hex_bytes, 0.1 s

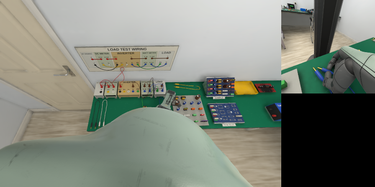R 225 1003 263, 29 91 -29, -77 4 -64, 0, tips 22 43 128, 25 66 130, 8 53 80, -14 50 71. Base. Head 15 61. Camera 1001, 0 88 48, 100 0 0

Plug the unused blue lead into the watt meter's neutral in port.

800800800800800800FF080C80E7F38067F27F4800800800800800800800800800800800
